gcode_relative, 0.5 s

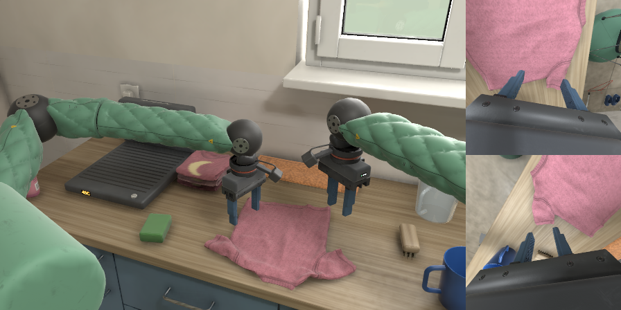R 710 -251 185, 0 0 -100, 58 81 0, 38. L 705 -21 104, 0 -1 -100, -95 32 0, 73. Camera -114 -372 744, 80 37 -47, 41 -91 -2

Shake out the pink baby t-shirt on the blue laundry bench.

T1 G91 G1 X-16.1 Y36.9 Z0.9 A0.0 B-0.1 C11.0 S35.1
T2 G91 G1 X53.9 Y34.9 Z23.6 A0.3 B-0.1 C-18.9 S58.1
